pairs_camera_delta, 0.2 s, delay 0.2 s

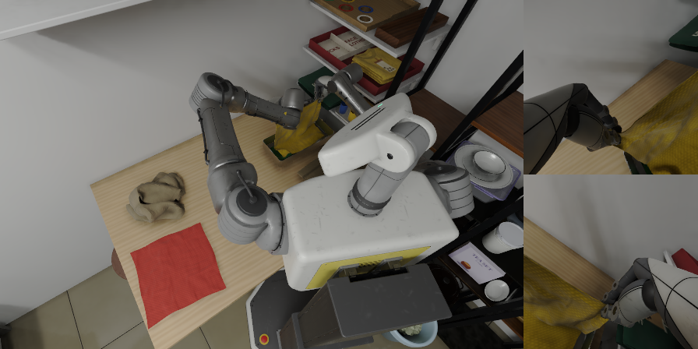R 271 -360 1308, -4 52 85, -55 -72 42, 0, tips 17 43 135, 26 53 135, 6 52 136, -11 51 131. L 70 -251 1230, -4 52 85, 49 75 -44, 0, tips 17 -42 136, 25 -54 136, 7 -54 137, -11 -51 131. Base. Camera 1087, 2 -56 -83

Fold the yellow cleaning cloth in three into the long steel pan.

R: position x=-1 y=+12 z=+18 rotation rx=-0.3 ry=+0.2 rz=-0.1 grip=+1 thumb thumb_x=+2 thumb_y=+19 thumb_z=-7 index index_x=-3 index_y=-10 index_z=-4 middle middle_x=-1 middle_y=-7 middle_z=-3 ring ring_x=+0 ring_y=+0 ring_z=+0 | L: position x=-3 y=+9 z=+21 thumb thumb_x=+3 thumb_y=-20 thumb_z=-8 index index_x=-3 index_y=+12 index_z=-5 middle middle_x=+0 middle_y=+7 middle_z=-4 | base forward=+0 left=+0 turn_left=+0.0
